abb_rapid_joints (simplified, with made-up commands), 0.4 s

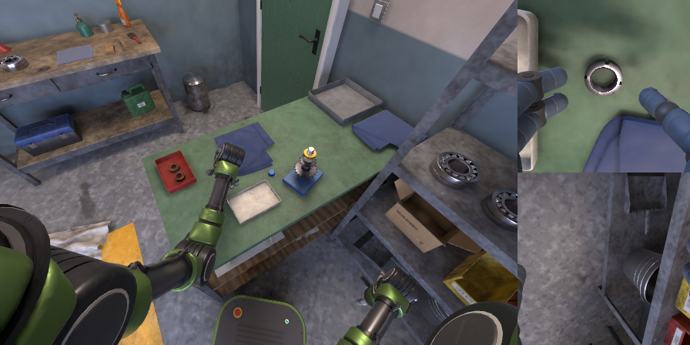R joints 41 -20 105 0 -100 0, 288 -399 722, 32 -27 -91, 68 -60 42, 126, tips 0 -75 146, 12 74 147, -12 74 147. L joints -6 16 90 -30 -80 -131, 606 222 871, 0 0 -100, 71 71 0, 58, tips 0 38 145, 12 -37 146, -12 -37 146. Torso joints 646. Base. Camera 105 11 1642, 58 9 -81, 15 -99 0
T_ROB_R: MoveAbsJ [41.0,-20.4,105.3,0.4,-99.7,0.0], v10, fine, tool0;
T_ROB_R: g_MoveTo 126.1;
T_ROB_R: Set_thumb [0.0,-74.9,145.6];
T_ROB_R: Set_index [11.5,73.7,146.7];
T_ROB_R: Set_middle [-11.5,73.7,146.7];
T_ROB_L: MoveAbsJ [-5.8,15.6,90.4,-30.4,-79.7,-130.6], v10, fine, tool0;
T_ROB_L: g_MoveTo 58.0;
T_ROB_L: Set_thumb [0.0,38.1,145.2];
T_ROB_L: Set_index [11.5,-37.2,146.3];
T_ROB_L: Set_middle [-11.5,-36.9,146.1];
Set_torso [645.6];
Set_base [0.0,0.0,0.0];

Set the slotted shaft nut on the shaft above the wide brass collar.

T_ROB_R: Set_index [11.5,73.6,146.7];
T_ROB_R: Set_middle [-11.5,73.6,146.7];
T_ROB_L: MoveAbsJ [-6.1,15.5,89.5,-30.6,-79.0,-129.9], v10, fine, tool0;
T_ROB_L: g_MoveTo 55.8;
T_ROB_L: Set_thumb [0.0,36.1,145.2];
T_ROB_L: Set_index [11.5,-35.2,146.3];
T_ROB_L: Set_middle [-11.5,-35.9,146.1];
Set_base [0.1,0.0,0.0];
